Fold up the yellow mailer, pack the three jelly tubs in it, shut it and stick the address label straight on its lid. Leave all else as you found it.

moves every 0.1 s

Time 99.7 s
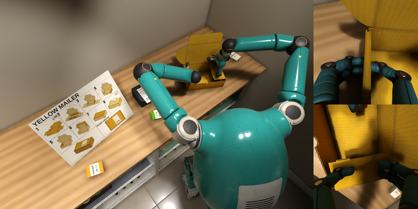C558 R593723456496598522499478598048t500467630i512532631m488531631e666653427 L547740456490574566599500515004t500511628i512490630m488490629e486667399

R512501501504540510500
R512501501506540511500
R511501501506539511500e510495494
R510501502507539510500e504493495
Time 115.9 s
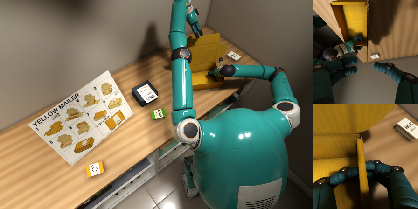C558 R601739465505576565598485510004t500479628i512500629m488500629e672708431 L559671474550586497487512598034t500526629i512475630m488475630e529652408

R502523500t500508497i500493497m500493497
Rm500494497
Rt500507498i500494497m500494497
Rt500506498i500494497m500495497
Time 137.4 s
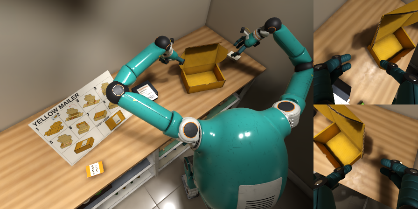C558 R616693464458588524541494591065t500459641i512541642m488541643e695684422 L523696441527588538592487464065t500541642i512459643m488459642e463655361

R507501462508472486500t500499500 L466510463492492504500t500501500
R499502463507472486500e501493499 L466510463492493504500
R488505470506472487500e490494507 L466511463491493504500
R477508477505472488500e481492513 L466511463491492503500
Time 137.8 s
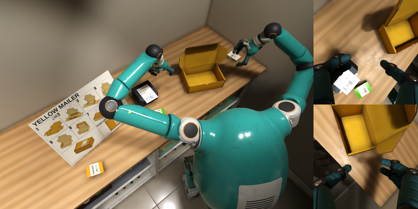C558 R614695449467593519497479598066t500458641i512541642m488541643e695682421 L508700424518594530597489477066t500542642i512459643m488459642e457660347

R467510484504471489500e469491519 L466511464491492503500
R460511489503471489500e461491522 L466511464491493504500
R456512492503471489500e455490522 L466510464491493504500
R455512492503471489500e455487518 L466510463492492504500
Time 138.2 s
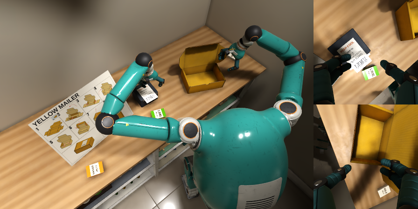C558 R597700444477597511453479585066t500458641i512541642m488541643e679678430 L493705408511597520599491489066t500542642i512459643m488459642e454666333

R455512491503470490500e455488515 L466510463492492503500
R455512491502470492500 L466511463491493503500
R456514492501470492500 L466512463491493504500
R456512493500470492500 L466510464491493504500
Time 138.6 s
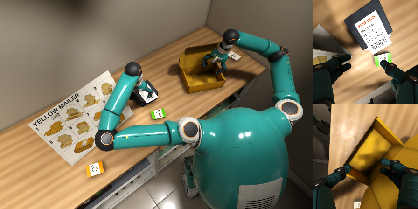C558 R578705440487599506418486555066t500458641i512541642m488541643e658675435 L478710391504600509600495501066t500542642i512459643m488459642e455672319

R455512492499470492500 L466510464491493504500
R455513491499469493500 L469510466492493503500
R455513491499469493500e453478492 L481506479495495502500e505504486
R459512492499472493500e456477489 L493502493e503497494
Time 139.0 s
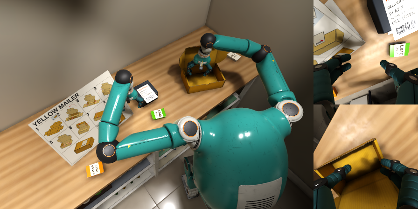C558 R561710437497600501402497518066t500458641i512541642m488541643e635672435 L468713380501600500600499510066t500542642i512459643m488459642e457675309

R475505496500483496500
hold
R500501501500499501500
hold
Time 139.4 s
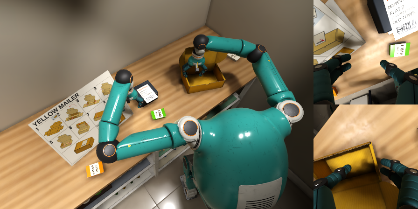C558 R554712436500600500400500503066t500458641i512541642m488541643e628670433 L468713380501600499600500510066t500542642i512459643m488459642e457674309

hold
hold
B497504504
B491510512
R499499498 B485517521
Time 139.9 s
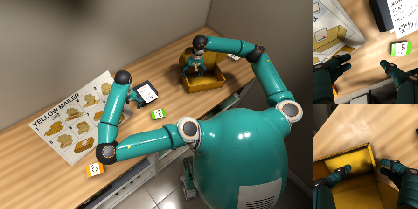C558 R552712434500600500400500501066t500458641i512541642m488541643e625670432 L466713377500600499599500511066t500542642i512459643m488459642e456674305

B480523529
B475528534
B472531538
B471532540
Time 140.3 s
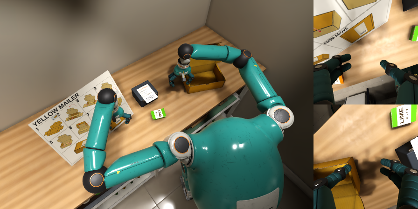C558 R531712416500600500400500492066t500458641i512541642m488541643e605670422 L451713351501600499598500521066t500542642i512459643m488459642e449674279

B471532540
B473530538
B476527534
B480523529
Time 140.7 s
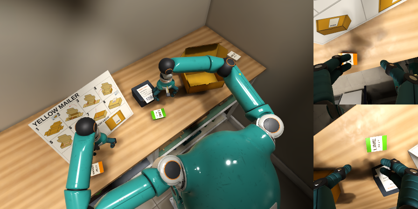C558 R510712394500600500402500480066t500458641i512541642m488541643e582670408 L438713320501600500595499532066t500542642i512459643m488459642e444674248

B485517521
B491510513
hold
hold
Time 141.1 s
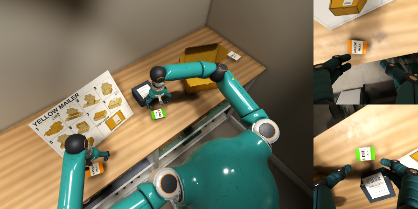C558 R503712385500600500403500476066t500458641i512541642m488541643e574670402 L434713307501600500593499536066t500542642i512459643m488459642e444674236

hold
hold
hold
hold
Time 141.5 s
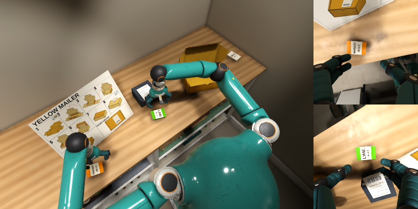C558 R503712385500600500403500476066t500458641i512541642m488541643e575670403 L435713308501600500593499536066t500542642i512459643m488459642e444674237

hold
R500511500t500498502i500501502m500502502 L483511499t500501501i500498502m500499502
R500521499500501500500t500490504i500510504m500510504 L469520498500500501500t500510504i500490504m500490504
R500517499t500483504i500515504m500518504 L476516498t500518503i500484503m500485503
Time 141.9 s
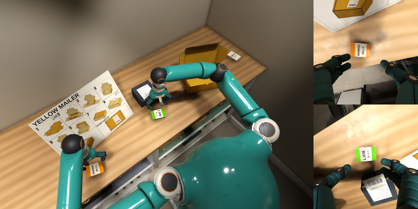C558 R503716385500600500403500476072t500455643i512544644m488544645e575673403 L428717308500600499593500536072t500545643i512455645m488456644e444674237

R500505500t500486502i500516502m500516502 Lt500514502i500484502m500484502
Rt500490500 Lt500510501
Rt500495500
Ri500502500
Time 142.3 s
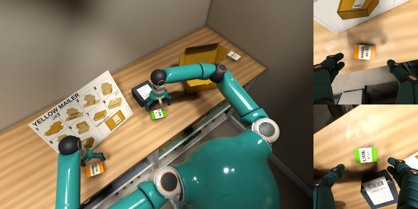C558 R503717385500600500403500477103t500440645i512559646m488559647e575674404 L426718308500600500593500536103t500560646i512440647m488441647e444673237

Lt500501500
hold
hold
hold
R500517500500498500500t500504500i500496500m500496500 L500516499500501500500t500496500i500504500m500503500
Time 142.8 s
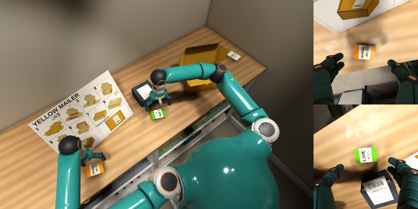C558 R503717385500600500403500477105t500439646i512560646m488560647e575674404 L426718308500600500593500536104t500561646i512440647m488440646e444673237

R500533499500497500500t500505500i500497500m500497500 L499532498500502500500t500497500i500502500e503505494
R500537498t500503500i500497500m500497500 L498536498500502500500t500493501i500504501m500505501
R500531499500498500500t500503500i500498500 L499531498501502500500t500497500i500504500m500505500
R501525499t500501500i500496500m500496500 L500525498m500505500
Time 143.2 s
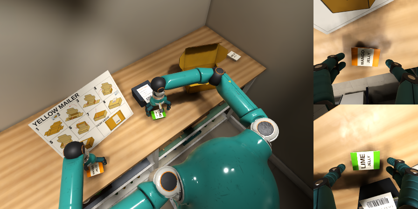C558 R503731385500600500404500473098t500443646i512557646m488557647e575682405 L425732307500600500594500533094t500556646i512444647m488445647e445674235

R501520500t500503500i500494500m500495500 L500519500t500499499i500503499
R500516500t500503500i500494500m500495500 L500515501t500498500i500504500m500504500
R500512500t500503500m500496500 L500511500t500497500i500504500
R500506499t500503500m500497500 L500506499t500497500
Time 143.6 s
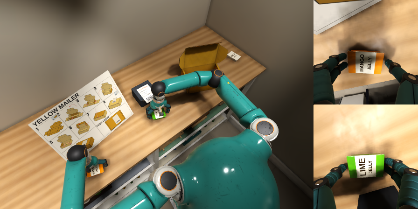C558 R503739385500600500404500473089t500446645i512551646m488552646e576686405 L425739307500600500594500533088t500554646i512448647m488449647e445674235

Rt500503500 Lt500500499i500501500
Rt500499500i500498500 Lt500496500i500503500m500504500
Rt500503500i500495500m500495500 Li500505500m500504500
Rt500504500i500494500m500495500 Lt500496500m500505500
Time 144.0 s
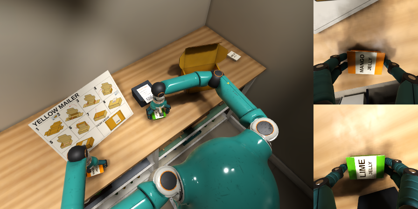C558 R503739385500600500404500473085t500447646i512549646m488549646e576686405 L425740307500600500594500533082t500551646i512451647m488452647e445674235

Rt500505500i500494499m500495500 Lt500497500i500505500m500505498
Rt500504500i500494497m500495497 Lt500497500i500505498m500505497
Rt500503500i500493494m500495496 Lt500497500i500505496m500504497
Rt500498500i500499500m500494493 Lt500502500i500505493m500500501
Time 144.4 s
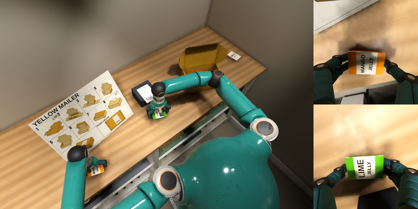C558 R503739385500600500404500473075t500451645i512542644m488543644e576686405 L425740307500600500594500533075t500549645i512457645m488457644e445674235

Rt500502500i500499501m500498501 Lt500497500i500501501m500503501
Rt500507500i500497502m500498503 Lt500493500i500503503m500505501
Rt500511500i500493500m500496504 Lt500489500i500505504m500508499
Rm500494501 Li500507501
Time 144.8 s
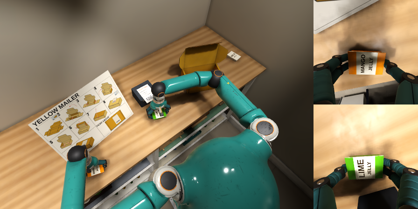C558 R503739385500600500404500473074t500452645i512543645m488543645e576686405 L425740307500600500594500533074t500548645i512457645m488457645e445674235

Rt500509500i500491498m500491498 Lt500491500i500508498m500509497
Ri500491497
Rm500493498 Lt500491500
Ri500493498 Lm500507499
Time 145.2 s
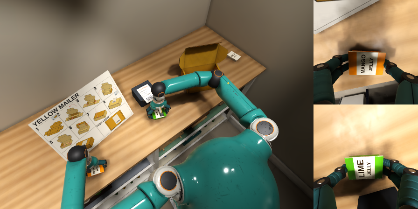C558 R503739385500600500404500473071t500453646i512541643m488541644e576686405 L425740307500600500594500533072t500547646i512459644m488459644e445674235

hold
R500498500 L500498500
R500486501e501488500 L500489500
R502472502500501500500 L500479500
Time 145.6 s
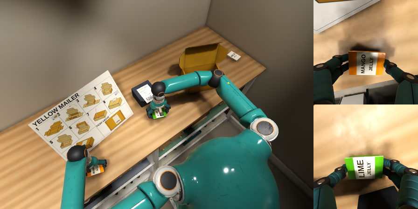C558 R503737385500600500404500473072t500453646i512541643m488541644e576684405 L425738307500600500594500533072t500547646i512459644m488459644e445674235

R510469506500506500500 L500475500
R521474513500511500500 L501476500e499501501
R533480520500516500500 L501484500e499503500
R541484525500520499500 L500494500
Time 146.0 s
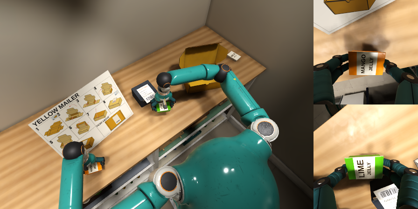C558 R510726389499600500401500484072t500453646i512541643m488541644e584678409 L426729307500600500594500533072t500547646i512459644m488459644e445675234

R545486527500522499500
R545486528500523500500
R545486528500523500500
R545487527499522499500e546491503
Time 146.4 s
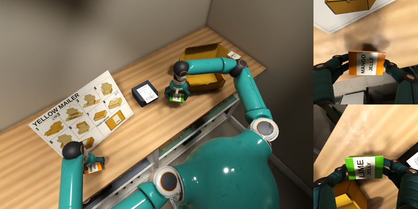C558 R531719402499600500402499521072t500453646i512541643m488541644e604676413 L425728307500600500594500533072t500547646i512459644m488459644e445675235

R545486527500522499500
R544486527500522499500
R544487528500522499500
R544489530500523500500
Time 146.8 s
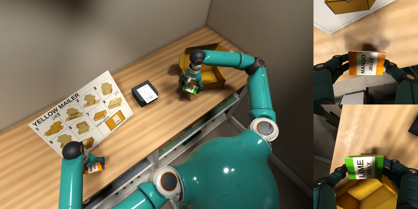C558 R550713414500600500415500552072t500453646i512541643m488541644e624672413 L425728307500600500594500533072t500547646i512459644m488459644e445675235

R542493532500523500500
R540496534500522499500e533496491
R538500537500522499500e527495491
R537502539501523499500e524500492
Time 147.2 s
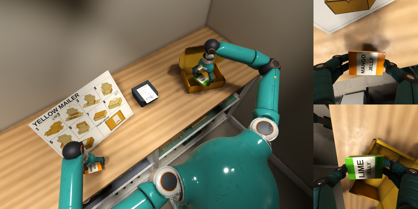C558 R568711429500600499437500578072t500453646i512541643m488541644e638671409 L425728307500600500594500533072t500547646i512459644m488459644e445675235

R537504539501523499500e520502493
R537505539500522500500
R537504540500522500500
R535504537501521499500
